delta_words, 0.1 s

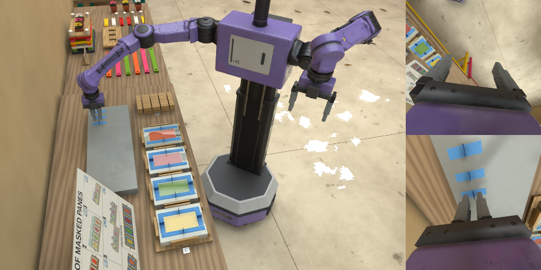R -478 1013 1211, 1 100 0, 97 -1 22, 18. L 341 630 800, 0 100 0, 89 0 -46, 94. Base. Camera 1054, 2 68 73, 100 -2 0

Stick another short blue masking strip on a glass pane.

R down 10 tipaway 0
